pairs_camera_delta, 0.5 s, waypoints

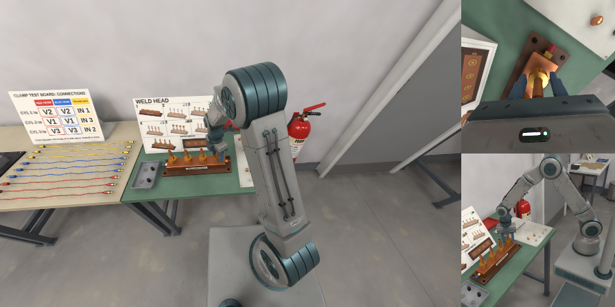R -66 13 783, 0 65 76, 63 59 -50, 46. Base. Head -2 50. Camera 678, 0 -65 -76

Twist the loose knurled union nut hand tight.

position x=+0 y=+0 z=+0 rotation rx=+0.0 ry=-37.1 rz=-43.9 | base forward=+0 left=+0 turn_left=+0.0 | head pan=+0.1 tilt=+0.0
